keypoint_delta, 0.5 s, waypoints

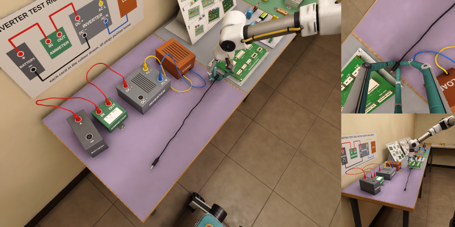R 231 807 617, 0 100 0, -92 0 40, 15, tips 0 -16 200, 11 6 200, -12 7 200. Base. Camera 819, 3 88 47, 100 -3 0

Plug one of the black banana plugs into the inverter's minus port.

R500502501487500505515501493t500513496i485491494m514491495 B500500500
